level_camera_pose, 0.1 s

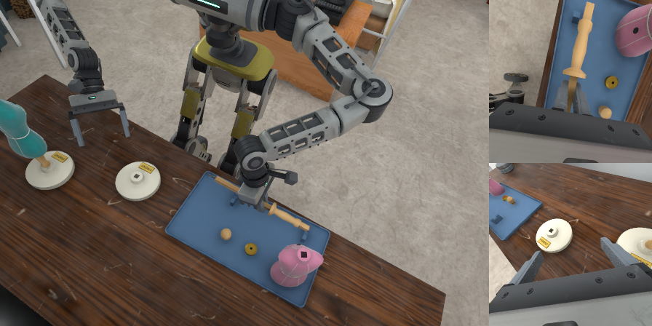R -330 694 516, 25 63 -73, -95 0 -32, 110. L 109 729 344, 25 96 -13, -46 0 -89, 11. Base. Camera 794, 7 84 54, 100 -8 0
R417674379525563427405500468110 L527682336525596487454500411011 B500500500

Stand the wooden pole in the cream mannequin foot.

L515674339503600498454500411000
